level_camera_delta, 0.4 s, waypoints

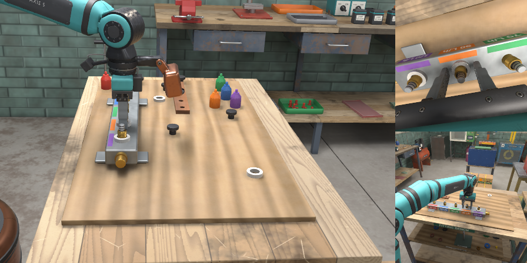R -159 454 1104, 0 100 0, -10 0 99, 49. Camera 525, 2 40 92, 100 -5 0

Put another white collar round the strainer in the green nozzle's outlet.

R523427489
